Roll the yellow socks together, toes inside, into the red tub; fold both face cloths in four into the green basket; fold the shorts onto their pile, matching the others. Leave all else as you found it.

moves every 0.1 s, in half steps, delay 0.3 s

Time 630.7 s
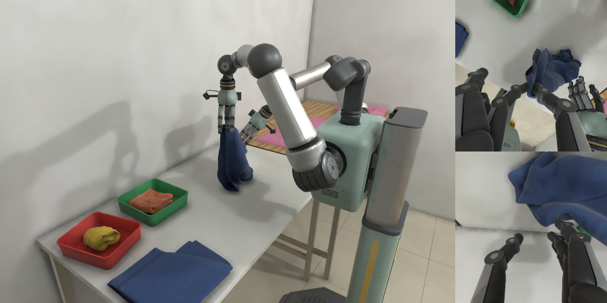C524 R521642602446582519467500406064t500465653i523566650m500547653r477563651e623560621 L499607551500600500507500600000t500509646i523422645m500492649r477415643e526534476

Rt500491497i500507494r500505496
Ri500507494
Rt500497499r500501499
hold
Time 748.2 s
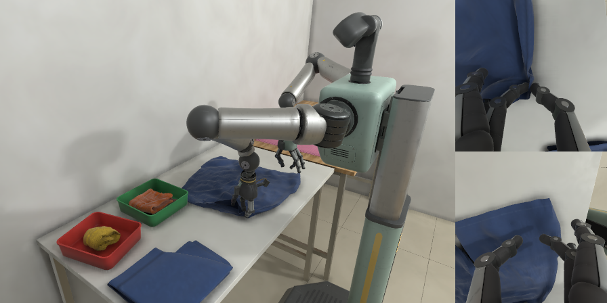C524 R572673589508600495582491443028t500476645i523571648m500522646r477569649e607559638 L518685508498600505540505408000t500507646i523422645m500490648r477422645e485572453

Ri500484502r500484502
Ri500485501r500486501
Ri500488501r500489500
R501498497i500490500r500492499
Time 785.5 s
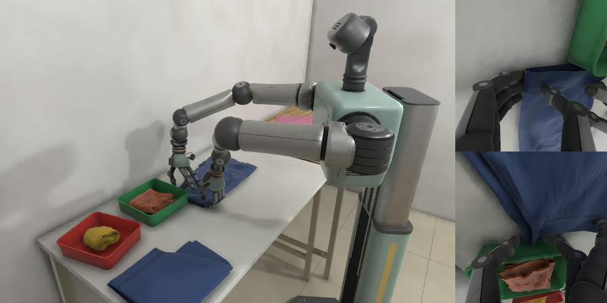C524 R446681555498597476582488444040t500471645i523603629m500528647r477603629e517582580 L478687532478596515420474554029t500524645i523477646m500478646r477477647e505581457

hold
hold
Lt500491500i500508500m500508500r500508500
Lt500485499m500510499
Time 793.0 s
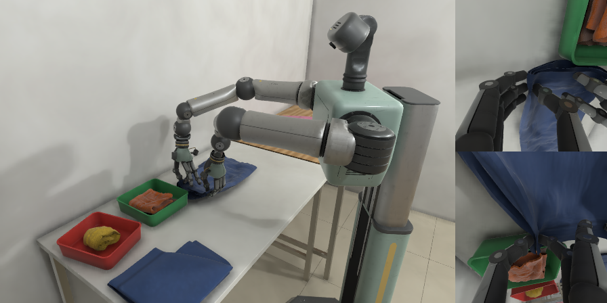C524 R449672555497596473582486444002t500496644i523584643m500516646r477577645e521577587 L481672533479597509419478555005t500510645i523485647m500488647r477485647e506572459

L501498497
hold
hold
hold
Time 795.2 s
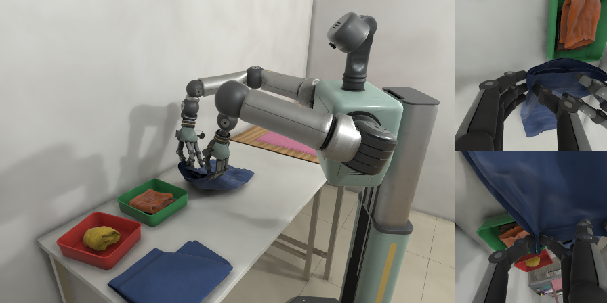C524 R454648549489593464575484436002t500496644i523584643m500516646r477577645e532568600 L483647524473596506426475563004t500510645i523485647m500488647r477485647e506553450

R515438481493512504500 L505438470494508505500e525440483
R515438481494512505500 L505440470494508505500e527444482
R516440483494512505500 L507440470494508505500e523456479
R515438481492512506500 L507438470494506505500e520460477
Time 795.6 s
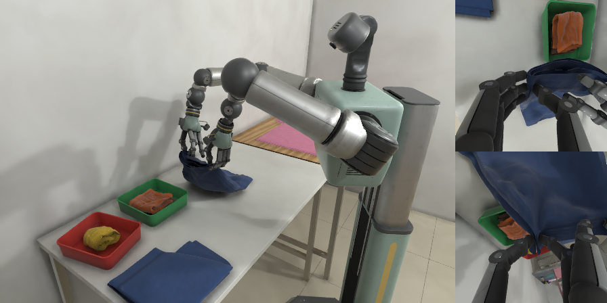C524 R457632545482590461569483430002t500496644i523584643m500516646r477577645e539564605 L484632517468595505432474569004t500510645i523485647m500489647r477485647e511535445

R516436478492512506500 L507438470495506507500e530452480
R518438478494512505500 L504438469495508507500e539444480
R518438478494512505500 L506438468493508508500e537450479
R518438478494512505500 L506440468493506508500e529462478
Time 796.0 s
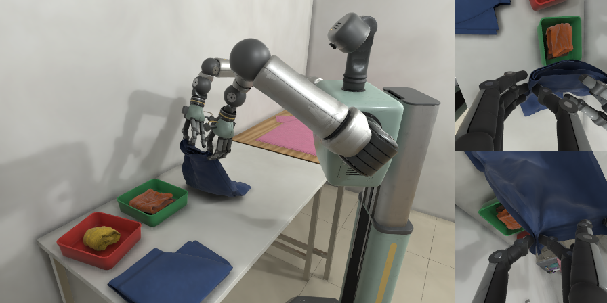C524 R460621542475587458564483425002t500496644i523584643m500516646r477577645e543562608 L485621512465594503437474573003t500510645i523485647m500490646r477485647e515527441

R516440478494512505500 L504440469495506507500e529466477
R515442477494512505500 L502442468495506507500e543458478
R515440477495514507500 L501440466493508508500e549454477
R517440476495514507500 L503442465494508510500e539466476
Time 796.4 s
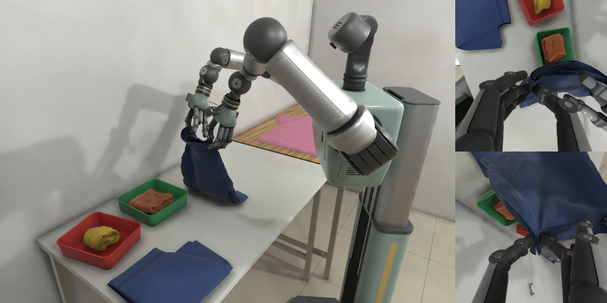C524 R463606537466584457557481420002t500496644i523584643m500516646r477577645e547558610 L486606505459591500443474578002t500510645i523485647m500490646r477485647e525514434

R516440474495514507500 L503442467494508510500e530474471
R513444473496514504500 L501446466494508510500e527478473
R511446474496514504500 L495446464494506510500e528480470
R511446472495516507500 L493448463494508510500e527482469
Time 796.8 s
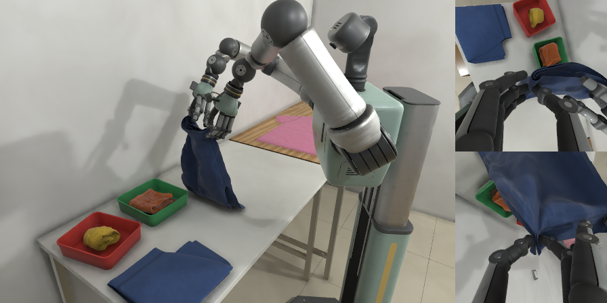C524 R466593532458580457549480415002t500496644i523584643m500516646r477577645e549555610 L486593498453588499450474582002t500510645i523485647m500490646r477485647e534506428

R512446471495516507500 L493448463494508510500e526484467
R511448470496516504500e496466484 L494448461494508510500e525484465
R508450467496516504500e499454480 L491450460494510510500e525488465
R507450465496516504500e498456479 L488452459494510510500
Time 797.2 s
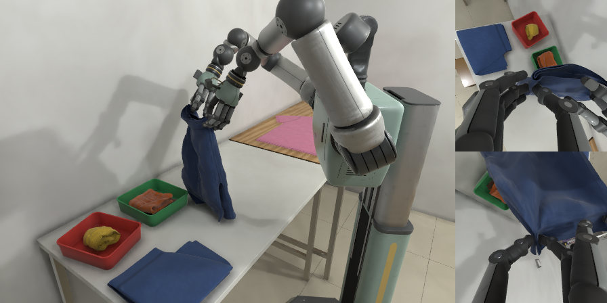C524 R468583528451577459541479411002t500496644i523584643m500516646r477577645e549551609 L484583492447585498456474586002t500510645i523485647m500490646r477485647e539502423

R507454465496516504500e497458477 L486456460494510510500
R504458469496516504500e501456475 L486460463494508510500
R503464471496514506500e498462474 L487466466494508510500
R504468473497512504500e494468474 L489468470494508510500
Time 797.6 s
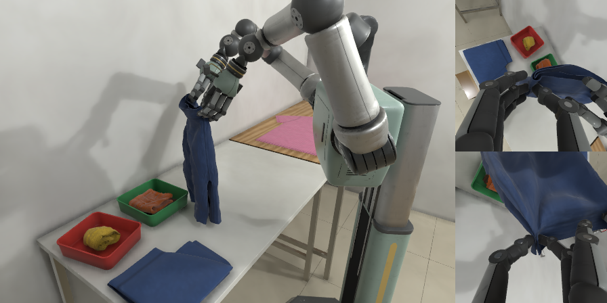C524 R469572521443573463531477408002t500496644i523584643m500516646r477577645e549542605 L481572484441581499465475590002t500510645i523485647m500490646r477485647e545499414

R503472476497510504500e496468475 L491472473495508507500
R503476479497510504500e500470478 L492476475496506506500
R503478480499508503500e501472479 L492480479496504506500
R504482485498506501500e500480482 L494484483497504504500
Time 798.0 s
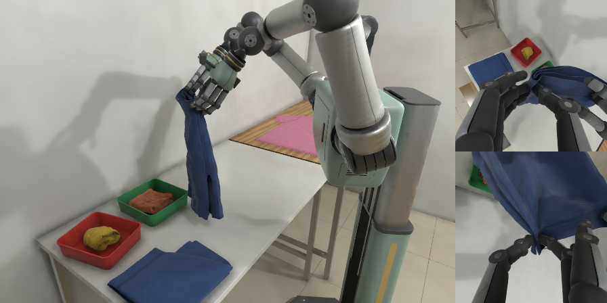C524 R469564514437570468521475405002t500496644i523584643m500516646r477577645e548532598 L477564476435576499473478594002t500510645i523485647m500490646r477485647e550498406

R503486487498506501500 L496486488499504503500
R503490492 L498490492499502503500
L501494493
R504496498
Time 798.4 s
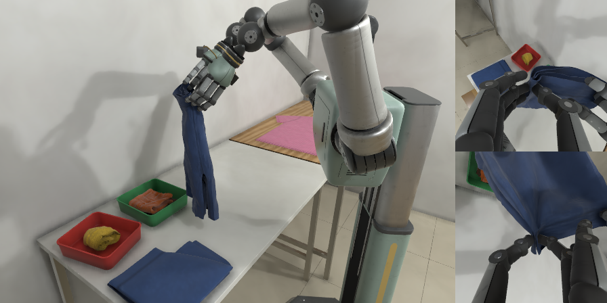C524 R469560511434569470516475405002t500496644i523584643m500516646r477577645e549528595 L475560472432574500477479595002t500510645i523485647m500490646r477485647e551498403

hold
hold
hold
hold
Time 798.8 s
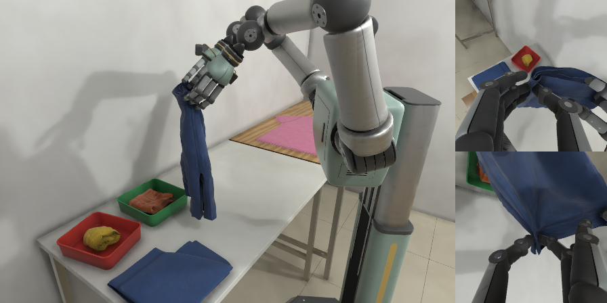C524 R469559510433569471515474404002t500496644i523584643m500516646r477577645e548527594 L475559471432573501479479595002t500510645i523485647m500490646r477485647e551498402

R504498498500502500500
hold
hold
hold
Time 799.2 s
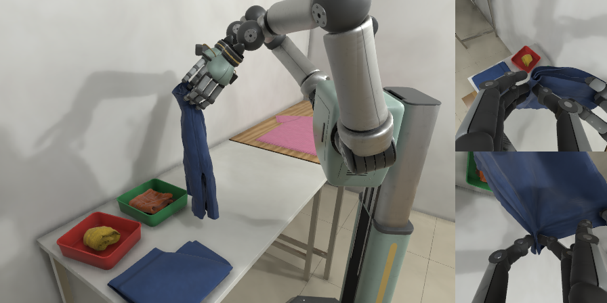C524 R469559510433569471515474405002t500496644i523584643m500516646r477577645e548527594 L475559471432573501478479595002t500510645i523485647m500490646r477485647e551498402

hold
hold
R502496499
hold
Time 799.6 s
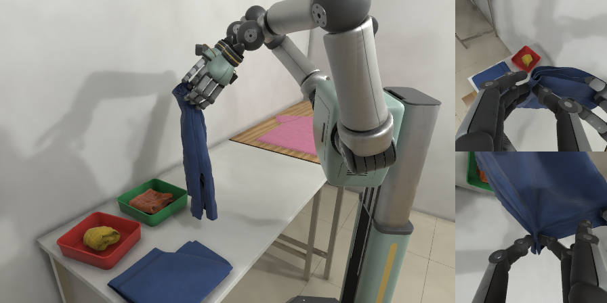C524 R469559510433569472514474404002t500496644i523584643m500516646r477577645e548526594 L475559471432573500478479595002t500510645i523485647m500490646r477485647e551498402

hold
hold
hold
hold
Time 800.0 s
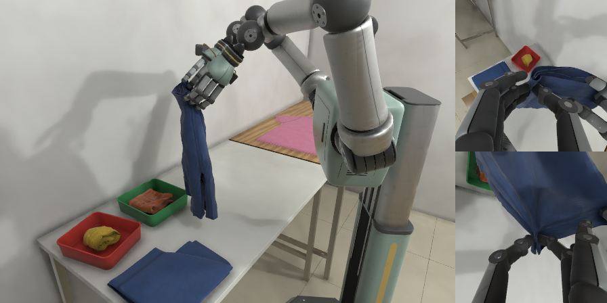C524 R469559510433569472514474404002t500496644i523584643m500516646r477577645e548526594 L475559471432573501478479595002t500510645i523485647m500490646r477485647e551498402

hold
hold
hold
hold
